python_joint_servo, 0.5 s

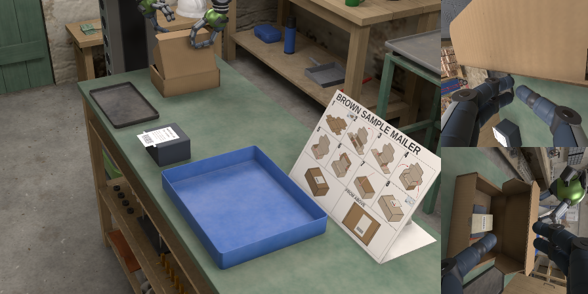R joints -36 -22 132 -6 -85 13, 431 -23 1059, 85 33 -41, 38 15 91, 46, tips 0 -32 146, 12 31 147, -12 31 147. L joints -11 27 81 4 -102 -93, 609 13 1039, -10 -69 -72, 26 68 -69, 2, tips 0 10 145, 12 -9 147, -12 -8 147. Torso joints 753. Base. Camera 2447 -839 1878, -75 39 -54, 46 89 0
right.servo_j([-0.627, -0.383, 2.305, -0.113, -1.485, 0.235])
right.gripper.move(0.046)
right.move_thumb(0.000, -0.032, 0.146)
right.move_index(0.012, 0.031, 0.147)
right.move_middle(-0.012, 0.031, 0.147)
left.servo_j([-0.189, 0.471, 1.417, 0.075, -1.785, -1.626])
left.gripper.move(0.002)
left.move_thumb(0.000, 0.010, 0.145)
left.move_index(0.012, -0.009, 0.147)
left.move_middle(-0.012, -0.008, 0.147)
torso.move(0.753)
base.move(0.000, 0.000, 0.000)

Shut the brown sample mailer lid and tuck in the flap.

right.servo_j([-0.629, -0.383, 2.305, -0.115, -1.484, 0.238])
right.move_thumb(0.000, -0.031, 0.145)
right.move_middle(-0.012, 0.032, 0.147)
left.servo_j([-0.216, 0.353, 1.559, 0.030, -1.823, -1.530])
left.gripper.move(0.000)
left.move_thumb(0.000, -0.012, 0.134)
left.move_index(0.012, 0.010, 0.139)
left.move_middle(-0.012, 0.011, 0.139)
